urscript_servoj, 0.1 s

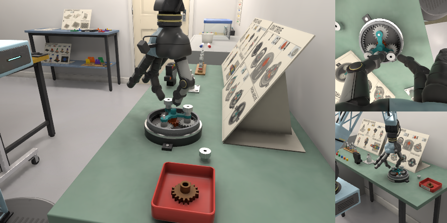R joints 12 33 27 116 -25 38 -111, 634 79 94, 0 0 -100, -79 62 0, 33, tips 0 -29 176, 30 123 159, 0 27 178, -30 125 157. Torso joints 471. Camera 681 -533 313, -7 91 -40, 100 8 1
servoj([0.2164, 0.5675, 0.4719, 2.0198, -0.4340, 0.6568, -1.9361])
rq_move(200)
set_thumb([0.000, -0.029, 0.176])
set_index([0.030, 0.123, 0.159])
set_middle([0.000, 0.027, 0.178])
set_ring([-0.030, 0.125, 0.157])
set_torso([0.471])

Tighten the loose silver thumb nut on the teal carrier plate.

servoj([0.2832, 0.5932, 0.5582, 2.0202, -0.5177, 0.6746, -2.2135])
set_index([0.030, 0.126, 0.156])
set_ring([-0.030, 0.124, 0.158])
